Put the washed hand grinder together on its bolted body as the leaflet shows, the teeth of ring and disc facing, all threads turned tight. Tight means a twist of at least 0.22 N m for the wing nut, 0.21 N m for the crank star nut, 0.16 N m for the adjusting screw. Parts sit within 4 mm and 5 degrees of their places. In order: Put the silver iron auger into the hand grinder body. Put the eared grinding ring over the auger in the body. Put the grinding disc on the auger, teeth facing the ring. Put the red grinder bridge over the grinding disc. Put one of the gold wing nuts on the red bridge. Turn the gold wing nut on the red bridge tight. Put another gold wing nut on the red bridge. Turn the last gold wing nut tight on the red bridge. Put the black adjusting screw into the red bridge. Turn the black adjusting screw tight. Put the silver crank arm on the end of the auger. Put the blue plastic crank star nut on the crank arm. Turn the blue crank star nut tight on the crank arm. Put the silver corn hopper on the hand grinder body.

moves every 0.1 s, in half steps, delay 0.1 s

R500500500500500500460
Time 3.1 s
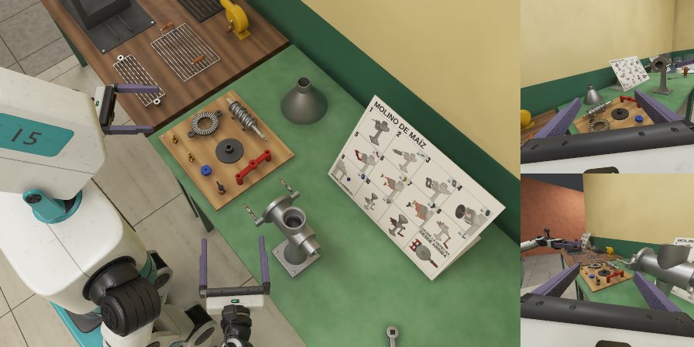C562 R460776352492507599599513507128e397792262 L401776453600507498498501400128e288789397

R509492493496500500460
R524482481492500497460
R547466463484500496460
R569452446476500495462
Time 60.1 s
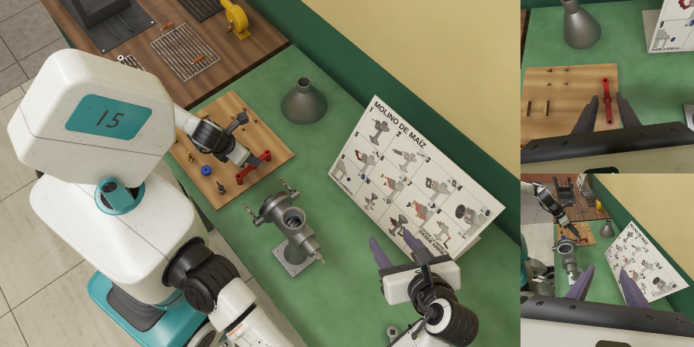C562 R547738335484564575598500521060e511747257 L469803425531591528568500427042e391756452

hold
hold
hold
L503522504
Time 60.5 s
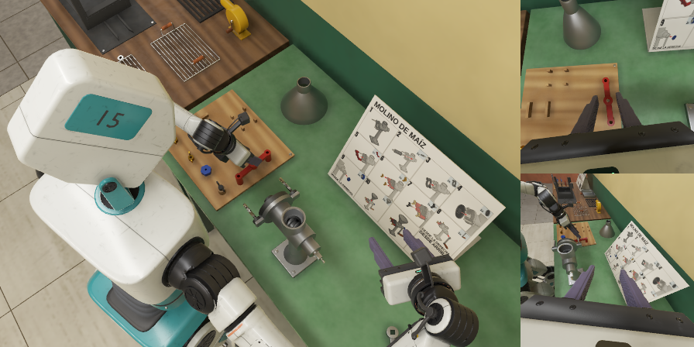C562 R547738335484564575598500521060e511747257 L469803425531591528567500426042e391756452

L507542509500500498500
L505546507
L504536502
L502526500
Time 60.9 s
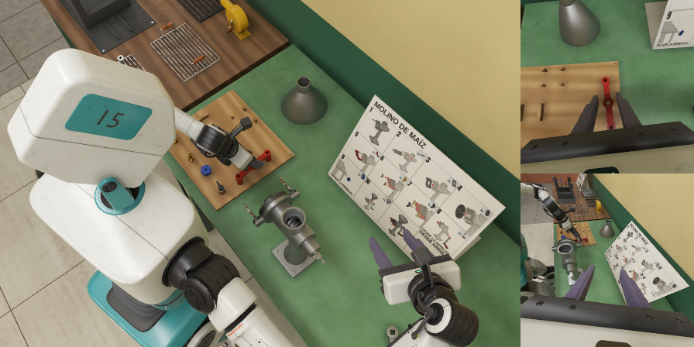C562 R547738335484564575598500521060e511747257 L470811427531591529567500426042e389759452

L500516500
L500508502
hold
hold
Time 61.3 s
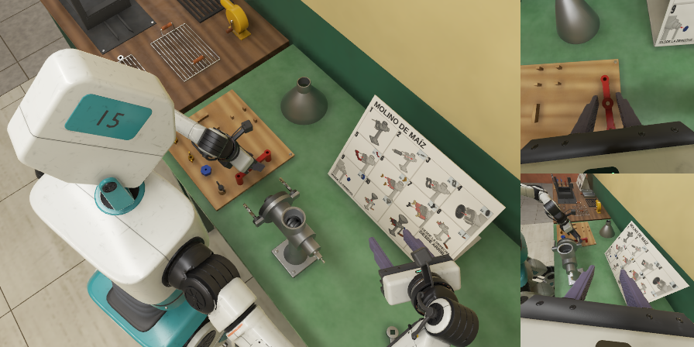C562 R547738335484564575598500521060e511747257 L471814427532591529567500426042e389761451

L498500500500502500460
L498500500500502500460
L500500500500500500460
L502500498500500500460
L500500500
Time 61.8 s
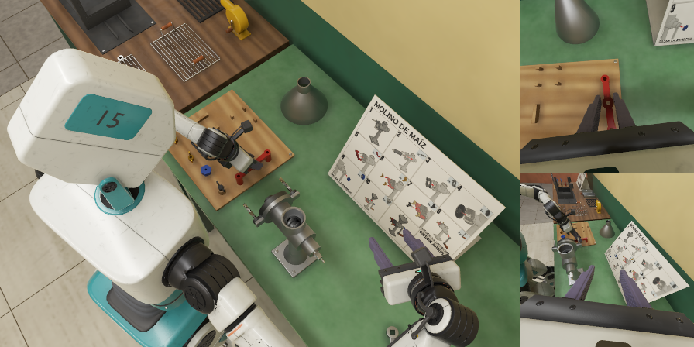C562 R547738335484564575598500521060e511747257 L470814427532590528567500426026e388761451

hold
hold
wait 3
L500480500
L500458500
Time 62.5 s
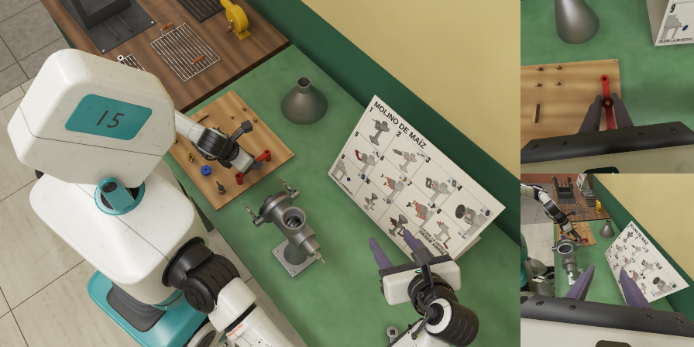C562 R547738335484564575598500521060e511747257 L470814427532591528567500426026e388761451

L502432498498498496500
L501420494495498493500
L501426490490500485500
L502442484485500474500
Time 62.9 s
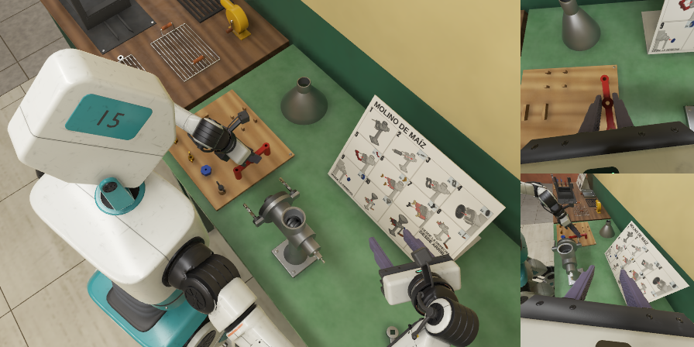C562 R547738335484564575598500521060e511747257 L470801426534590527567497426026e389756453

L503460476476498465500
L501472472469498460500
L502478470465498458500
L500476470463500457500
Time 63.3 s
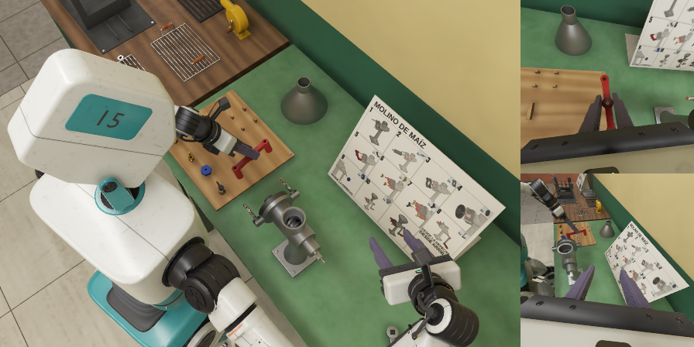C562 R547738335484564575598500521060e511747257 L471792421555583512564468430026e376760455

L500476468463502459500e395530485
L498474468460502461500e400524480
L498474468458504463500e404520474
L496474467458506463500e413512471
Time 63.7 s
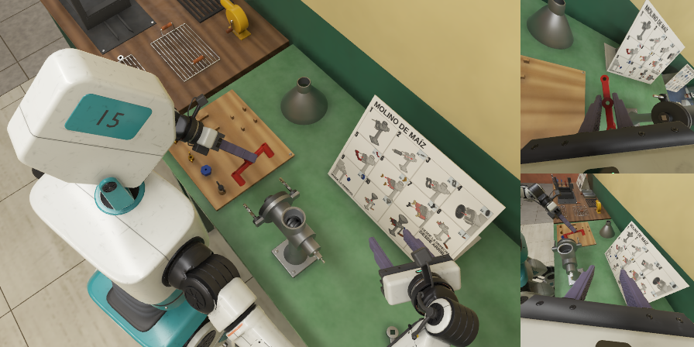C562 R547738335484564575598500521060e511747257 L471787415577562490548432445026e354767452

L496472469458508465500
L496470469458510467500
L497474477465508474500
L496480483474506481500e481474508
